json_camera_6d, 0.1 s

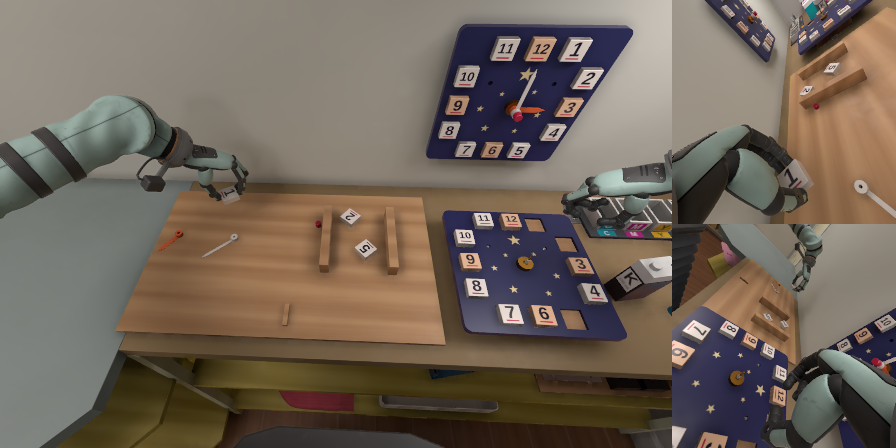R 386 -5 492, 1 62 79, -89 -35 29, 13, tips 14 22 91, 15 57 91, 5 37 62. L -207 -62 611, 0 61 79, -87 39 -30, 27, tips 13 -19 105, 18 -58 106, 4 -59 105. Base. Head 3 44. Camera 542, -1 -61 -79
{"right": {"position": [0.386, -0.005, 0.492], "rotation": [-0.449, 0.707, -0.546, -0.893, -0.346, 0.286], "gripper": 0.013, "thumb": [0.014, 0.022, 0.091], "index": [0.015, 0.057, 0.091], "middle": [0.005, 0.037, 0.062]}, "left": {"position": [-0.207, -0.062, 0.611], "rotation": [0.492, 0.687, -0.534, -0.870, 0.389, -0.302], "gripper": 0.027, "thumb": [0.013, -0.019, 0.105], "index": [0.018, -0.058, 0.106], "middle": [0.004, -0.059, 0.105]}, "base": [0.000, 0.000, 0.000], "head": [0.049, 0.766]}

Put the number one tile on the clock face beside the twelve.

{"right": {"position": [0.387, -0.006, 0.492], "rotation": [-0.449, 0.707, -0.546, -0.893, -0.347, 0.286], "gripper": 0.013, "thumb": [0.015, 0.021, 0.091], "index": [0.015, 0.057, 0.092], "middle": [0.005, 0.037, 0.062]}, "left": {"position": [-0.161, -0.059, 0.608], "rotation": [0.616, 0.623, -0.483, -0.788, 0.493, -0.369], "gripper": 0.012, "thumb": [0.014, -0.033, 0.102], "index": [0.017, -0.050, 0.103], "middle": [0.004, -0.054, 0.103]}, "base": [0.000, 0.000, 0.000], "head": [0.050, 0.765]}
